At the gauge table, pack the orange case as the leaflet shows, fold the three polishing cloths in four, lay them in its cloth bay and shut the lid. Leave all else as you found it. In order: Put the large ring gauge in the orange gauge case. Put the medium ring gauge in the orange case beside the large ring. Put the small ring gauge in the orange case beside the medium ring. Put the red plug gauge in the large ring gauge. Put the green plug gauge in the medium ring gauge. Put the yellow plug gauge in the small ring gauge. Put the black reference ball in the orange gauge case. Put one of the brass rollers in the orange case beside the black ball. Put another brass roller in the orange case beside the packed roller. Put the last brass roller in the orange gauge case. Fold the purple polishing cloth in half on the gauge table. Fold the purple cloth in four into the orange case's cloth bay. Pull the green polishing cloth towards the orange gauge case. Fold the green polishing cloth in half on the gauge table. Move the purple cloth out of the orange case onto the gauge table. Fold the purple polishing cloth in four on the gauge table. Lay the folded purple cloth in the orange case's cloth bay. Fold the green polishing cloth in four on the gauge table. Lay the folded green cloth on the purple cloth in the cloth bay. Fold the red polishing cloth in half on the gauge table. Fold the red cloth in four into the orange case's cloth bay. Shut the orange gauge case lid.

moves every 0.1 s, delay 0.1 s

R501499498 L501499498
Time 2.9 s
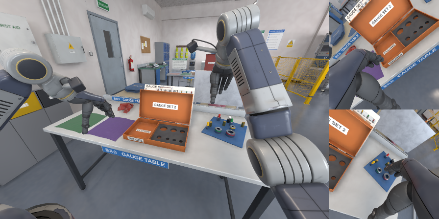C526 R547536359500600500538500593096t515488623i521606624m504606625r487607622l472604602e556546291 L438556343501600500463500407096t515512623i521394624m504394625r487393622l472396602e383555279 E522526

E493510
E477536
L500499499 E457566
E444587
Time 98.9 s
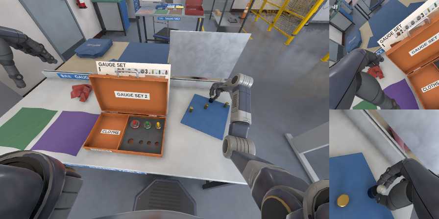C552 R578636385500600500485500599016t515529625i524560627m506560626r490540566l478539559e569611289 L406547325501600500492500400096t515512623i521394624m504394625r487393622l472396602e372550253 E505552

R501500498t501509498i499495498m500497498r500500499
Rt502515496i499493497m500496497r500500497l501501498
Rt502516495i499492497m500495497l501501497
Rm499494497r500500497
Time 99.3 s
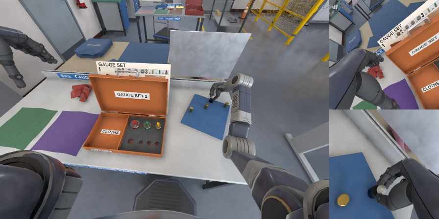C552 R578636385500600500485500599014t515531624i525559626m507559625r490540564l479539557e569611289 L406547324501600500492500400096t515512623i521394624m504394625r487393622l472396602e372550253 E505552

Rt502514496r500500497l501501498
Rr500500497l501500498
Rr500500497l500500498
hold
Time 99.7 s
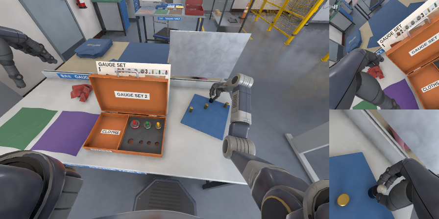C552 R578636385500600500485500599013t514531624i525559626m506559625r490540561l479540555e569611289 L406547324501600500492500400096t515512623i521394624m504394625r487393622l472396602e372550253 E505552

Ri498491497r500500497l500500498
hold
hold
Rm500495498r500501498l500501498
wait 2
Ri497491497r499501499l500501499
hold
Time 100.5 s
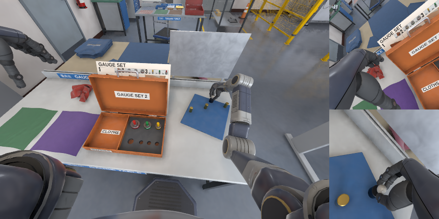C552 R578636385500600500485500599013t514531624i525559626m506559625r491541557l478541551e569611289 L406547324501600500492500400096t515512623i521394624m504394625r487393622l472396602e372550253 E505552

hold
R500487499t503514496r500502499
R500475498
R499471496
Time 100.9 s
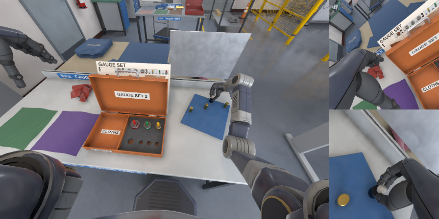C552 R578634385500600499485501599013t514531624i524559626m506559625r490542556l478542551e569610290 L406547324501600500492500400096t515512623i521394624m504394625r487393622l472396602e372550253 E505552

R498473492
R493478484500499500500
R487484476
R480489467500499500500
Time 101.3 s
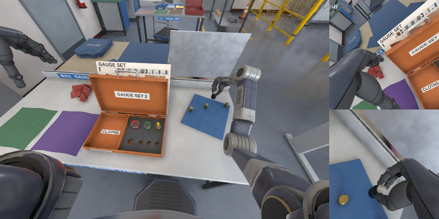C552 R577623381500600500484500599013t515531624i524560626m506559625r490543555l478542551e570609290 L406547324501600500492500400096t515512623i521394624m504394625r487393622l472396602e372550253 E505552

R475491461500499500500
R472493458500498500500
R470495458
R471497462499498501500
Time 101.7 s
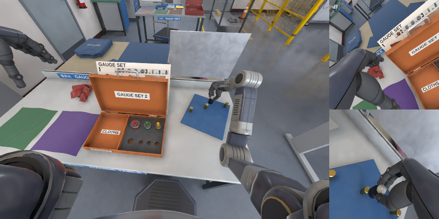C552 R566619365500600501483499598013t515531624i524560626m506559625r490543555l478542551e566618282 L406547324501600500492500400096t515512623i521394624m504394625r487393622l472396602e372550253 E505552

R473498466499498501500
R473499467
R472500468499498500500
R471500469
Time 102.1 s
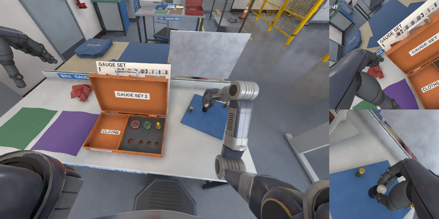C552 R554618350500600501481499598013t515531624i524560626m506559625r490543555l478542551e561624273 L406547325501600500492500400096t515512623i521394624m504394625r487393622l472396602e372550253 E505552

R470500469500498500500
R469501469
R469501469499499500500
R468500471499498501500
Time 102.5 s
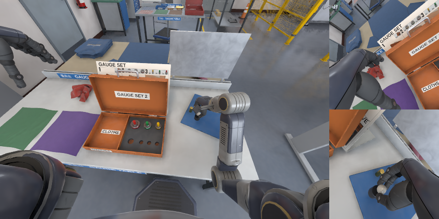C552 R540618336500600501478499598013t515531624i524560626m506559625r490543555l478542551e557628265 L406547325501600500492500400096t515512623i521394624m504394625r487393622l472396602e372550253 E505552

R468500472500498501500
R468501474500498500500
R467501476
R466501478500498500500
